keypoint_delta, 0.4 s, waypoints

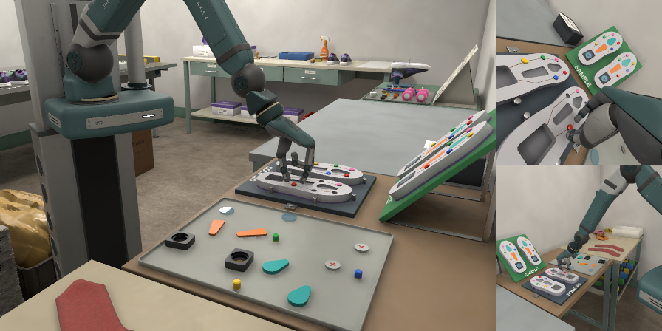R 107 335 860, -3 99 -12, 96 0 -27, 9, tips 15 29 124, 15 63 126, 6 44 68. Camera 388, 0 34 94, 100 0 0

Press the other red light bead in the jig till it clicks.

R501499498507500501490500506t500507500i501494500m500500507
